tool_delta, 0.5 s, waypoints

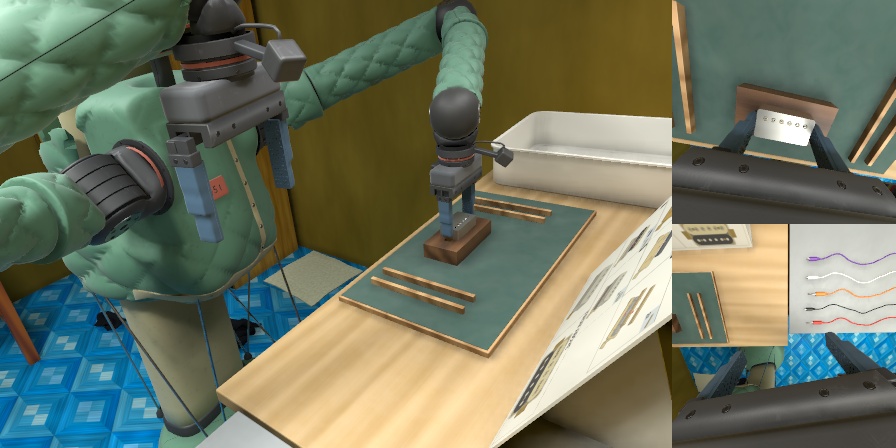R -110 186 448, 0 100 0, -47 0 -88, 110. L 174 450 856, 0 100 0, -65 0 -76, 71. Camera 515, -6 45 89, 99 13 0

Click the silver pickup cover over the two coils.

R500500500500500500500 L500500503500500500511
